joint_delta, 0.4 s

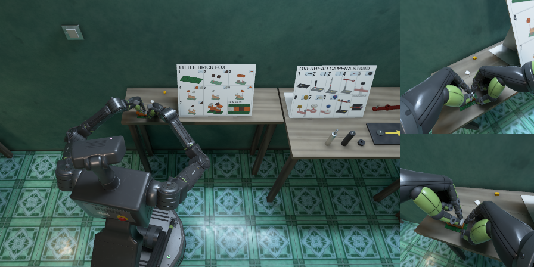R joints 54 18 -46 92 52 -64 55, 556 50 794, -11 64 -76, 98 18 0, 7, tips 17 32 124, 15 64 126, 7 43 73, -10 40 65, -21 39 59. L joints 60 28 -46 105 42 -87 66, 554 69 830, 7 -37 -93, -100 -9 -3, 0, tips 15 -39 125, 17 -52 126, 7 -44 74, -10 -40 66, -21 -39 60. Torso joints 221. Base. Camera -354 -431 2108, 54 10 -84, 19 -98 0

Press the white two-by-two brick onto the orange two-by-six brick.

R498499498498499500499498t498501500i500498500m500500500r500500500l500500500 L483505496506490512501500t502477489i504524489m500500497r500500497l501500497 B500500500
